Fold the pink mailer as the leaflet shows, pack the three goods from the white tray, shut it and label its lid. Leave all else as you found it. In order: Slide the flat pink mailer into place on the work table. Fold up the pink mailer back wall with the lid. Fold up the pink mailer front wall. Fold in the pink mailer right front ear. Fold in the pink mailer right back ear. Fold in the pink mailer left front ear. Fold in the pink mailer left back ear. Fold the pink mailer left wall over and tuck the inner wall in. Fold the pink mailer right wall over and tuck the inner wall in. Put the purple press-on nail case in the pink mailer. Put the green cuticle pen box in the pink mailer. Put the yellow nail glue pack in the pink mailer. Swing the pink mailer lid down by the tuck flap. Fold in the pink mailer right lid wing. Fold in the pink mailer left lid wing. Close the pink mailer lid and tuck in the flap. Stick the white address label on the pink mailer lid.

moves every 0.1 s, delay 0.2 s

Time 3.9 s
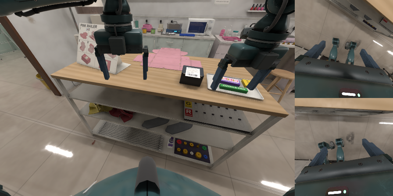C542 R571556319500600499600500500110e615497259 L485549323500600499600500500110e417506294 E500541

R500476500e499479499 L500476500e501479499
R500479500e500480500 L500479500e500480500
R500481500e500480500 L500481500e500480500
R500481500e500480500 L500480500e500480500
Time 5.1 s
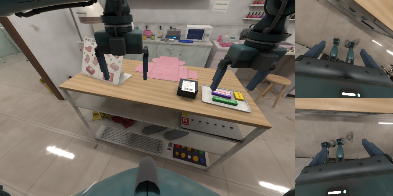C542 R571557319500600499600500500110e615496259 L485550323500600499600500500110e417505294 E500541

hold
L500500500 B500500499
B501498495
B503496489
B504494482
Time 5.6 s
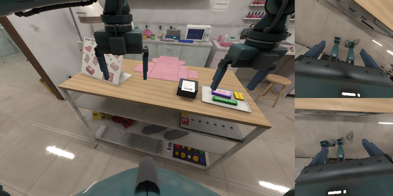C542 R571556319500600499600500500110e615496259 L485549323500600499600500500110e417505294 E500541

B505492477
B507489472
B508487466
B509485460
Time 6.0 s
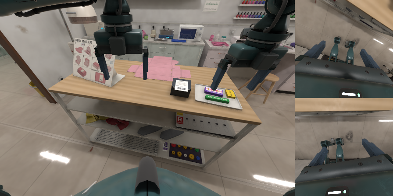C542 R571556319500600499600500500110e614496260 L485549323500600499600500500110e416505293 E500541

B510484456
B511482451
B512480446
B513478441
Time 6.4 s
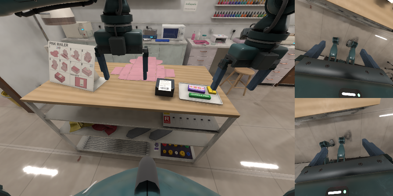C542 R571556319500600499600500500110e614496260 L485549323500600499600500500110e415505292 E500541

B514477438
B514475433
B515474430
B515473428
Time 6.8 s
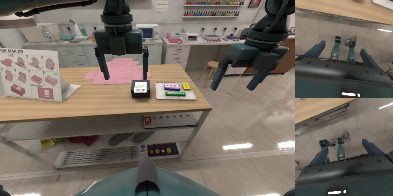C542 R571556319500600499600500500110e613496261 L485549323500600499600500500110e414505291 E500541

B516472426
B517471422
B517470419
B517470419
